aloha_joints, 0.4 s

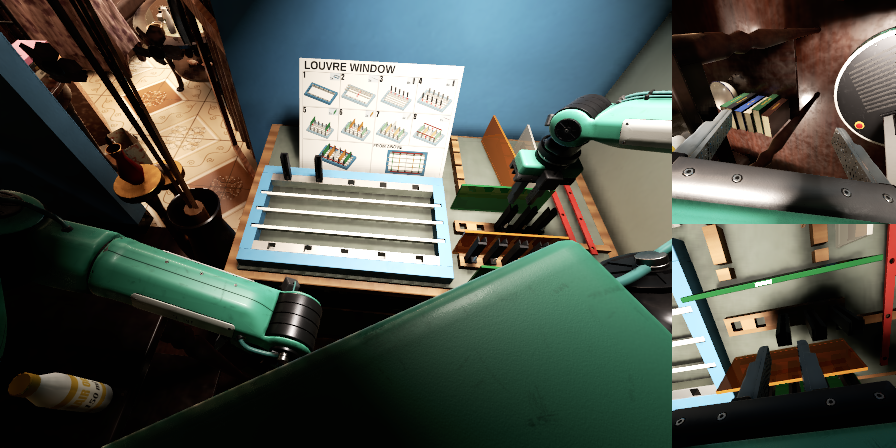R joints 38 101 -66 111 88 -61 42, 367 -595 155, 0 0 -100, -49 -87 0, 29. L joints 77 4 -120 123 -111 100 -98, 298 65 90, 16 46 -87, -66 -61 -44, 110. Torso joints 793. Base. Head -24 56. Camera 120 -32 712, 52 -22 -83, -40 -92 0
[1.344, 0.076, -2.096, 2.151, -1.934, 1.752, -1.703, 1.00, 0.659, 1.757, -1.145, 1.943, 1.534, -1.070, 0.741, 0.27, 0.793, 0.000, 0.000, 0.000, -0.411, 0.969]

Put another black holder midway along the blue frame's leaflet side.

[1.344, 0.075, -2.096, 2.150, -1.934, 1.752, -1.703, 1.00, 0.629, 1.717, -1.174, 1.911, 1.498, -1.020, 0.752, 0.27, 0.793, 0.000, 0.000, 0.000, -0.412, 0.968]
